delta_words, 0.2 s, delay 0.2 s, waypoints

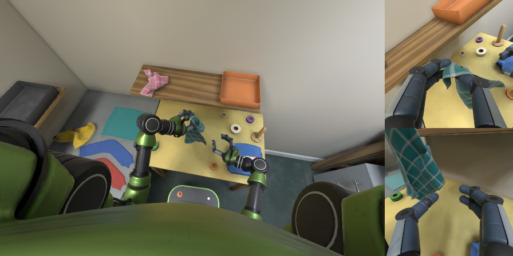R 144 735 306, -43 24 87, 89 -7 45, 39, tips 0 -29 146, 12 28 147, -12 28 147. L -5 606 375, 51 47 72, 60 41 -69, 0, tips 0 4 142, 12 -5 145, -12 -6 144. Base. Camera 957, 0 89 46, 100 0 0

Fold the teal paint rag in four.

R left 2 up 2 near 3 tipaway 0 close 1t500500500i500500500m500499500 L right 0 open 1t500486492i500512494m500512495 B500500501
